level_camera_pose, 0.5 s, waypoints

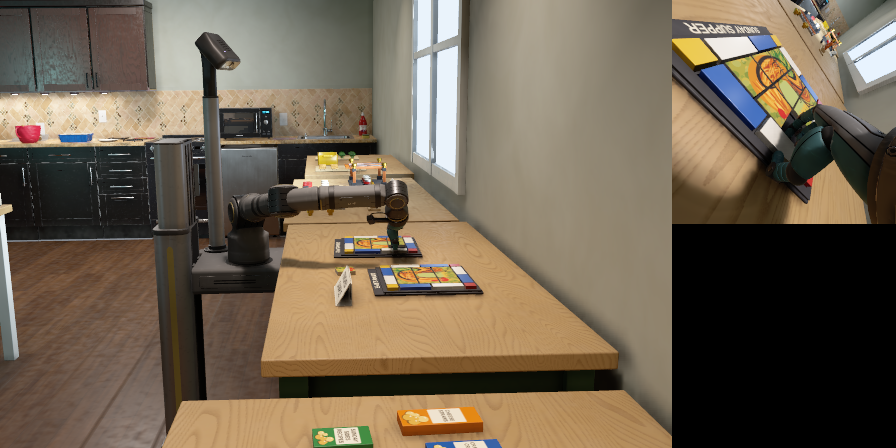R 167 465 1954, 9 100 0, 2 0 100, 13, tips 14 22 90, 14 57 91, 5 38 53. Base. Camera 476, 0 19 98, 100 1 0
R542616739509600500502500600013t500500500i500500500m500500500 B500500500

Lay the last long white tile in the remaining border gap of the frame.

R542616738509600500502500600015t500498500i500502500m500500501
